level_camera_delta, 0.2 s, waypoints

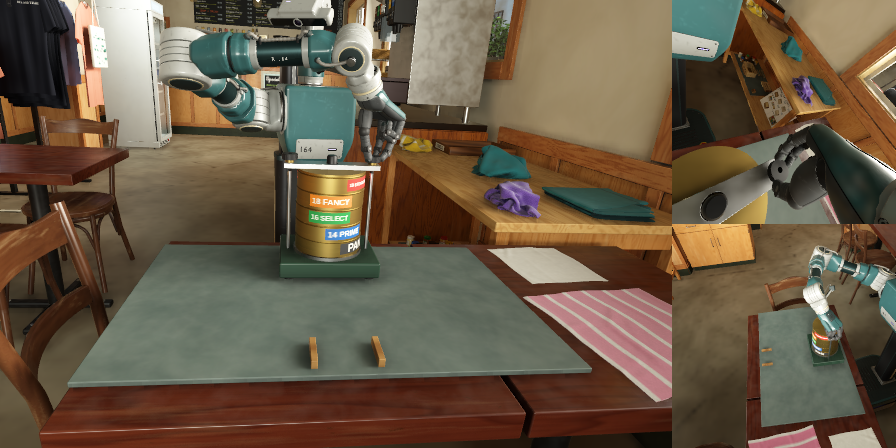R 88 150 894, -1 100 -1, 70 1 71, 23, tips 12 26 124, 25 64 126, 6 64 125, -10 43 56, -22 41 51. Base. Camera 412, 2 33 95, 100 -6 0

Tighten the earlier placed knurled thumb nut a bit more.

R499500500499539500485t510522494i497487496m500489495r500500500l501499501 B500500500
